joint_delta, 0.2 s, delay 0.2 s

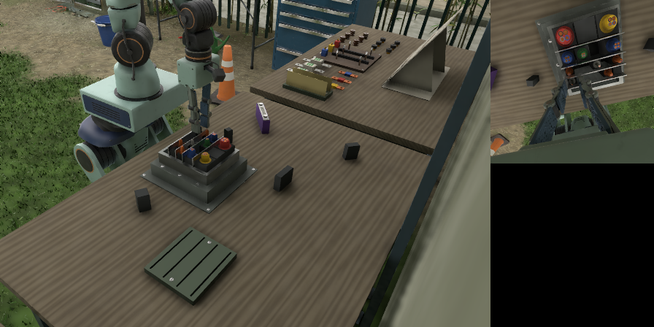R joints -36 -6 -46 137 -6 47 -3, 312 -61 127, 0 0 -100, -5 -100 0, 26. Torso joints 337. Base. Camera 852 -767 660, -39 70 -60, 85 52 5

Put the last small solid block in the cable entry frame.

R502481512490485526518499 B500500500
